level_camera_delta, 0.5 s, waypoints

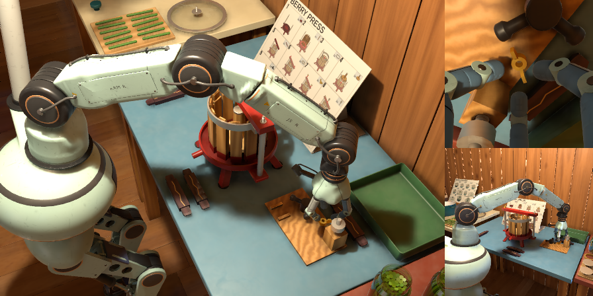R 250 1080 776, 0 100 0, 87 0 50, 31, tips 0 -24 147, 20 12 146, -20 12 146. Base. Camera 1136, -1 73 68, 100 1 0

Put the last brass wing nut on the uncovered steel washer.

R500512500500503500501t500500500i501500500m500500500 B500500500
